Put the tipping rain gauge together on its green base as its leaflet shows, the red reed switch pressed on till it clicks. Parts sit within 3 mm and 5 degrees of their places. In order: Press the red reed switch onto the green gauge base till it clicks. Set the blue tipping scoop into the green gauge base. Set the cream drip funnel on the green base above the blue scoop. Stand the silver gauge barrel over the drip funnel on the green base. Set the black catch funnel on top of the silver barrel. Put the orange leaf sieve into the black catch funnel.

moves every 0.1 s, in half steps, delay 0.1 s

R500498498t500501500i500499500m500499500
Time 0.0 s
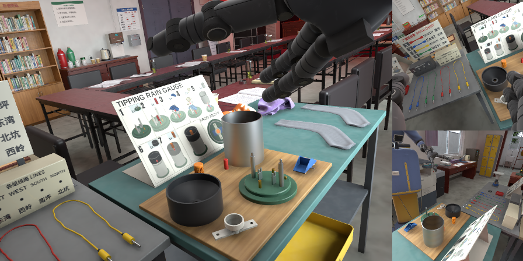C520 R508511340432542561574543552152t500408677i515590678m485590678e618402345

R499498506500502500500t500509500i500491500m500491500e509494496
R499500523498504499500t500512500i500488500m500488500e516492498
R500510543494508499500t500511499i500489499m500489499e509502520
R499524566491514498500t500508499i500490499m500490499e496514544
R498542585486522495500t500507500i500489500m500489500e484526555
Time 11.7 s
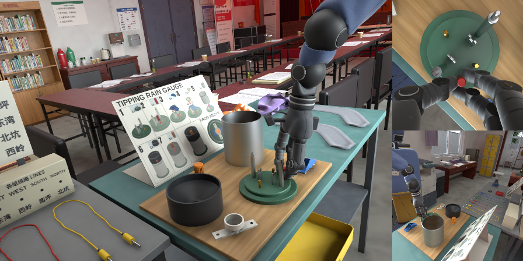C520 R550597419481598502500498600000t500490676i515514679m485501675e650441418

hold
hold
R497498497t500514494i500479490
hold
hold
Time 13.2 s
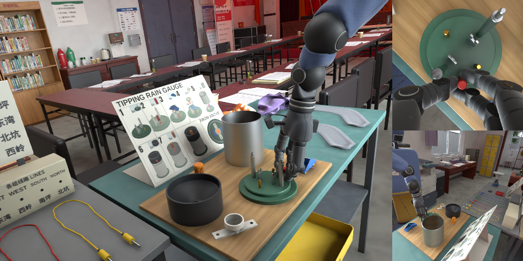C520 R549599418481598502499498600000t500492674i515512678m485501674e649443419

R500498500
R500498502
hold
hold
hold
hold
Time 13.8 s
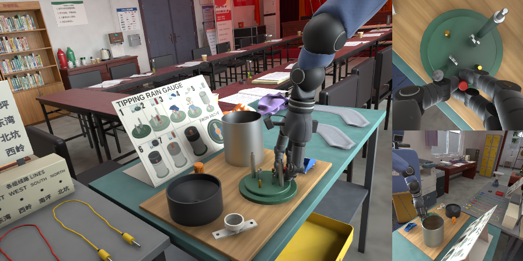C520 R549599418481598502499498600000t500492675i515512678m485500674e649443419

R502496501
R502494501
R502494501
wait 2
Rt500513494i500486494m500497499
R502496501t500503498i500494497m500505501
Rt500492501i500504499m500515503
Rt500488502i500507500m500517504
R502498500t500488502i500508500m500515503
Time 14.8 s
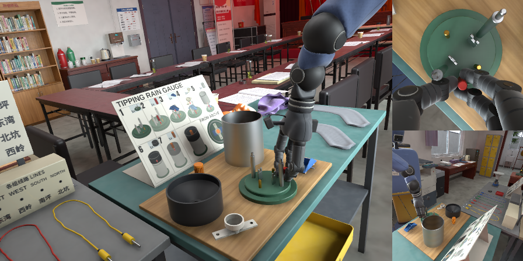C520 R549599419481598502499498600005t500485676i515515678m485511677e649443419

Rt500493501i500507500m500509502
Rt500498500i500503500m500504500
Ri500500499m500501500
Rt500501500i500499500
hold
R500488498
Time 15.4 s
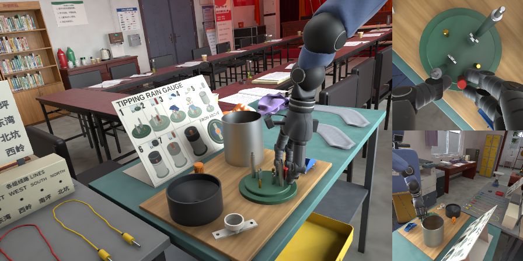C520 R550599419482598502500498600018t500479677i515520678m485519678e649443419

R500474498i500499500
R500454500500508500500
R505438505500518500500
R509428510498534500500e532466478
R512430514498548499500
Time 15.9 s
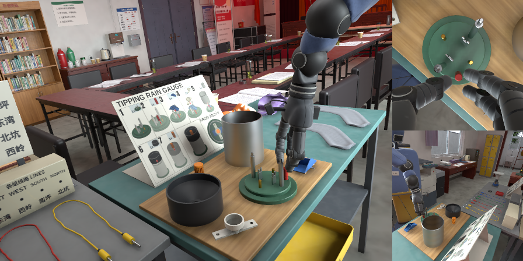C520 R551586420481598504513499599017t500480677i515519678m485519678e655436414

R510438516498556499500
R510446514498560499500
R510448514498560499500
R511450512498560499500e513484487
R509454512498558499500e509486487
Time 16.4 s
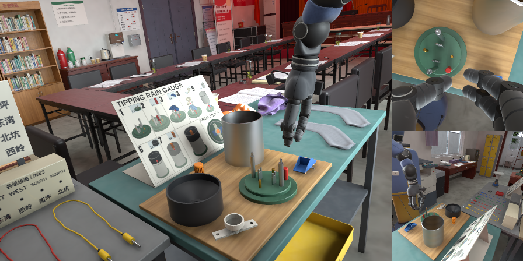C520 R554572425486598510562502578017t500480677i515519678m485519678e661430410

R510456514498558499500e506488490
R510458516498560499500e506490492
R512462516498560499500e505494495
R515470519498560499500e504500499
R518482524498558499500e503504505
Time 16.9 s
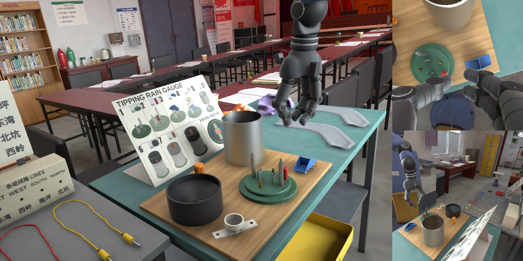C520 R558562430492599513594503534017t500480677i515519678m485519678e663428408

R518502522498558499500e495514514
R512522518498558499500e487524522
R507536511498560499500e478534528
R504540507500560498500e476536530
R503544503500558500500e477540532
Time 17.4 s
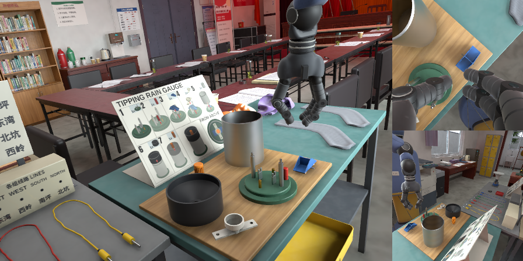C520 R562568435500599512598503479017t500480677i515519678m485519678e660434413

R502546501498558500500e479540532
R500548502498560499500
R500550502498560499500
R498552500498556500500
R500550498498550500500
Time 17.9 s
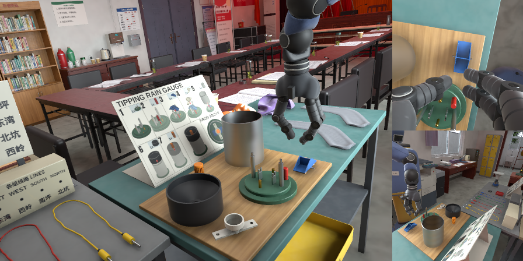C520 R562582436505600508573501431017t500480677i515519678m485519678e655445422

R500546498498542500500
R500542498500534500500e487538522
R500534498500526500500
R499522496500518500500
R500512498500510500500
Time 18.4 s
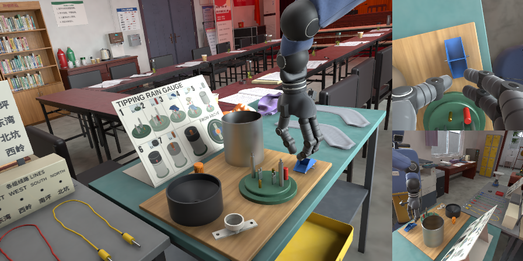C520 R563592436507600504550500413017t500480677i515519678m485519678e653454427

hold
hold
hold
R499500496500498500500t500492500i500508500m500508500
R499506494500496500500t500485500i500515500m500515500
R499512494500494500500
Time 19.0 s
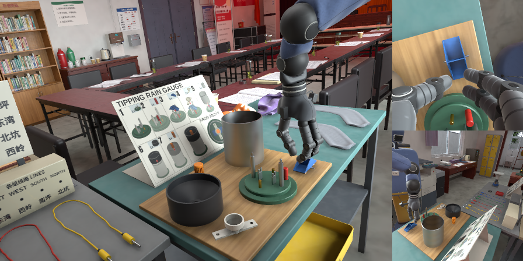C520 R563593436507600504549500413024t500476677i515522678m485523678e653455428

R499518494500494500500
R499524494
R499528494500498500500
R499526496
R500524498
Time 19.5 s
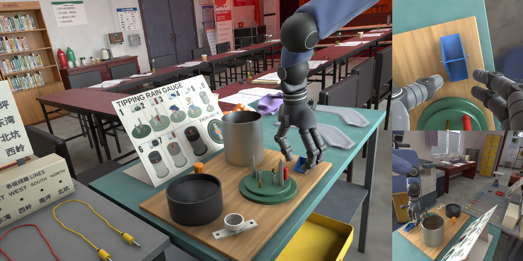C520 R563600435507600504552500415047t500465677i515534678m485534678e651459430

R500518498
R500512498
R500504498e496502501
hold
hold
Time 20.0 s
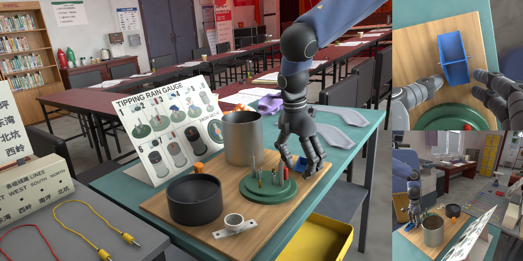C520 R563604435507600504552500415047t500465677i515534678m485534678e650461430

hold
Rt500504500i500496500m500496500
Rt500512500i500488500m500488500
Rm500488500
Rt500504499i500497499m500496499
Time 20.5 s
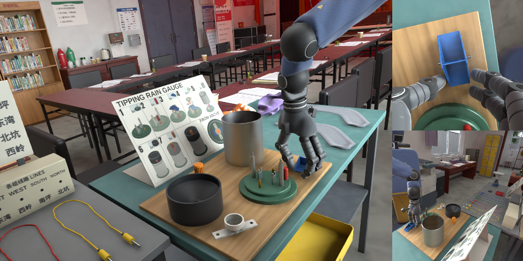C520 R563604435507600504552500415030t500473677i515526678m485525678e650461430

Rt500509497i500493498m500494498
Rt500515494i500488496m500491496
R500496498t500516494i500486496m500490497
R500486498t500515495i500483495m500491498
R497470497i500482495m500495499
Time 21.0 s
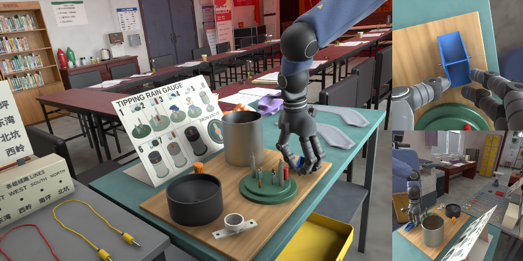C520 R563603435507600504552500415021t500478675i515528678m485515675e650460430

R495448495i500481494
R492432492498500500500
R478418485497500503500t500511496i500483495e511462479
R464414478495500503500t500510497i500484496m500501501e501462477
R451424467495500503500e485470479
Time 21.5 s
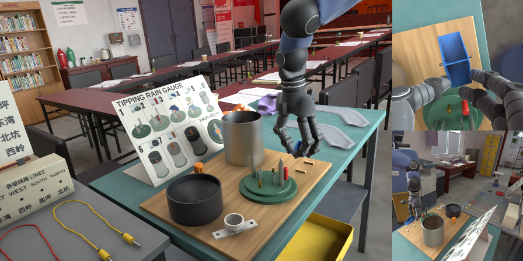C520 R558585432505600503552500415020t500478675i515528679m485512674e653451425

R439436459493500504500t500509497i500482495m500502501e473480482
R427452454493500504500t500508497i500484495
R422466451495500503500t500507498i500486496m500502501
R420488447495500503500i500487496m500502500
R421504447495500503500t500507498i500485495e440520498
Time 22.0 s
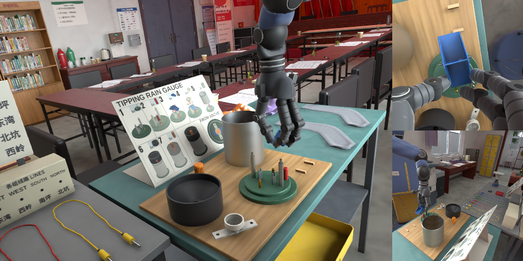C520 R540574420501600497552497415022t500477676i515528679m485515676e641448421

R434526458495500505500t500507498i500485496m500502500e448528504
R453542468i500486496
R475548483t500508497i500486496
R492544494m500499500
R500534498
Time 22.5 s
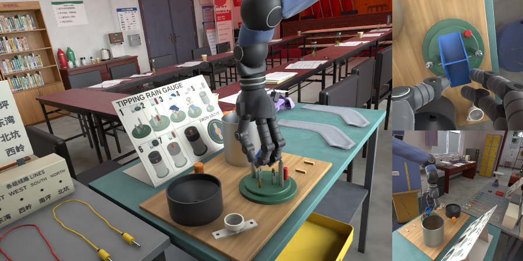C520 R529584414500600495552496415023t500476676i515528678m485516675e631456423

R500520498t500509497i500485496
R499508496t500510497m500499500
Ri500484495
hold
Rt500509497i500485495
Rt500508497i500486496m500501500
R498500500499504496500i500487496
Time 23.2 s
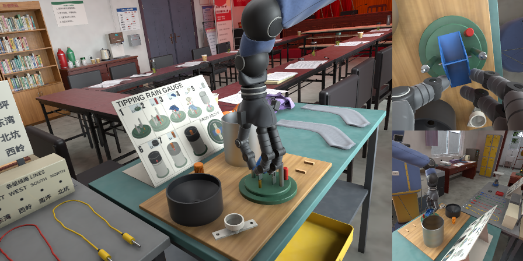C520 R529587414499600495552496415022t500477676i515528678m485515675e631458424

R497502503498506492500t500508498i500486496
R497504503i500485496
R499508502499502496500
R500510500
R498510499
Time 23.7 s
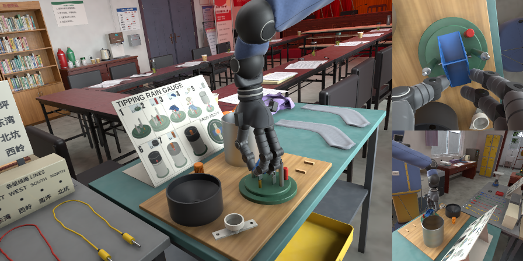C520 R529589415503600493549493413023t500476677i515527678m485516675e628459423

R497508497i500487496
R497508497t500508497i500488496
R500508498m500501501
R500504498
Ri500487496
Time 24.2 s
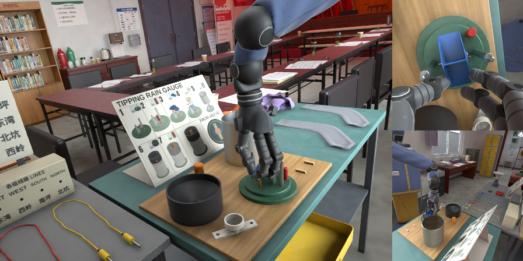C520 R529592415503600493549493413023t500476676i515527678m485516676e627461424

hold
hold
R500500498t500504499i500493498
Rt500501500i500499500
R499500496t500498500i500502500m500502500
Rt500497500i500503500m500503500
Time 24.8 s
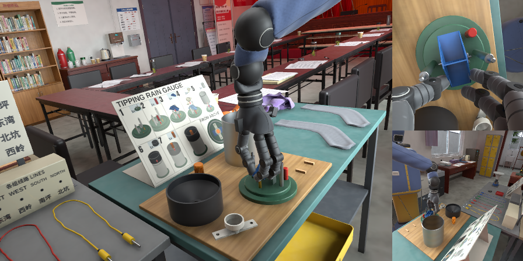C520 R529592415503600493549493413025t500475677i515528679m485517676e627461424

Rt500496500i500503500m500505500
Rt500493500i500506500m500511501
Ri500503499m500511501
Ri500500499
R498496499m500505501
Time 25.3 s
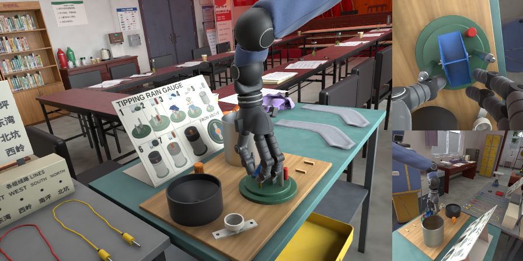C520 R529592414503600493549493413040t500468677i515534678m485528677e627461424

R498482499
R499466496502498500500
R495456487504486501500e497466478
R487458479505472503500e489460470
R482472469507456502500
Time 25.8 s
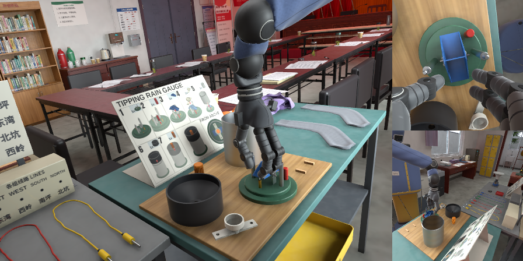C520 R528586413503600495555495417042t500467677i515532678m485531678e627454420

R481486465509446502500
R481496465511440504500
R482500467512438505500
R484500469512438505500
R485500471510440506500e488474474
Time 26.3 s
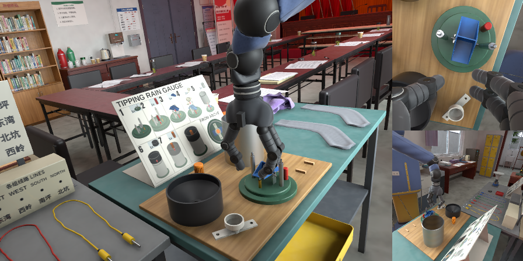C520 R523583405499600505589503455042t500467677i515532678m485531678e621446411

R487502470509440504500
R487502472512440505500
R488504474512440505500
R488504474510440506500
R488504474509440504500e499486488
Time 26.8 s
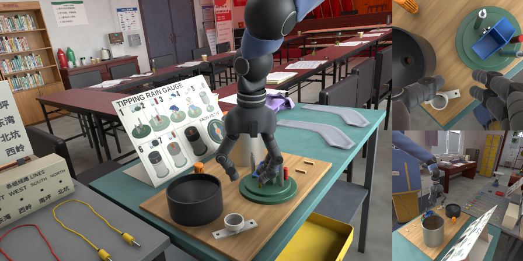C520 R520584399490599513599509511042t500467677i515532678m485531678e619440405

R488504474509438504500e501486487
R488504474512438505500e502488491
R488506474510440506500e505494497
R488506476510440506500
R488508474510440506500
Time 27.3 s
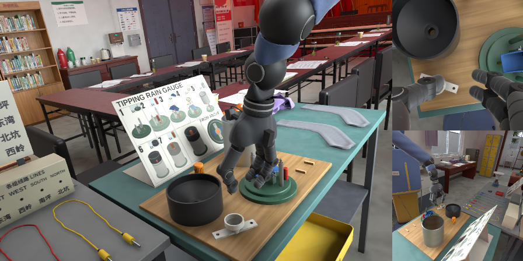C520 R516586392478597513577509563042t500467677i515532678m485531678e619437402

R485506473510440506500
R485508471509440504500e498500500
R485510473509444504500
R486512475509450504500
R486512477507460504500
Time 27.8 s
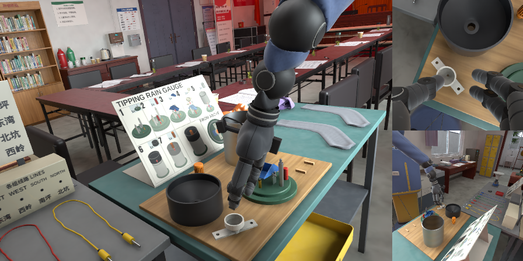C520 R512589385469595508533503594042t500467677i515532678m485531678e618436401

R489510480505468503500
R492508485502478501500
R495506489500486502500
R496502493500494502500
hold
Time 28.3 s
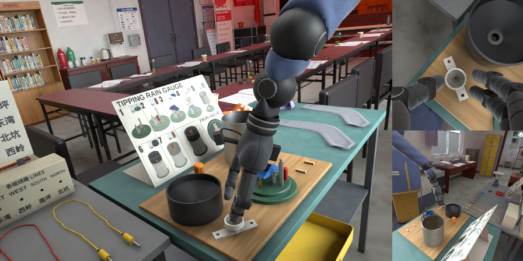C520 R509592381465594504511500599042t500467677i515532678m485531678e617438402

hold
hold
hold
R501500498
hold
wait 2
